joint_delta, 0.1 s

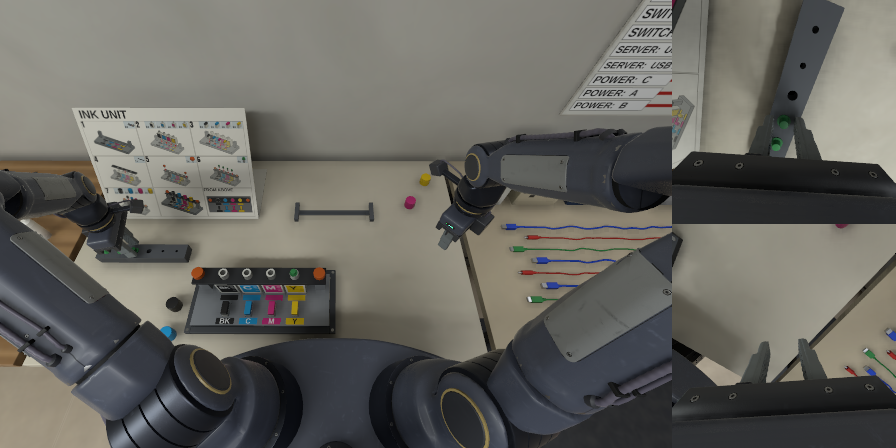R joints -18 16 -22 119 -20 47 -33, 375 -245 973, 0 0 -100, 68 -73 0, 35. L joints 39 39 -3 85 -19 44 -106, 419 523 847, 0 0 -100, -98 -21 0, 25. Torso joints 543. Base. Head 0 57. Camera 42 1 1546, 54 0 -84, 0 -100 0

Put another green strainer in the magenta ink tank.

L501503500499500497500500 B500500500
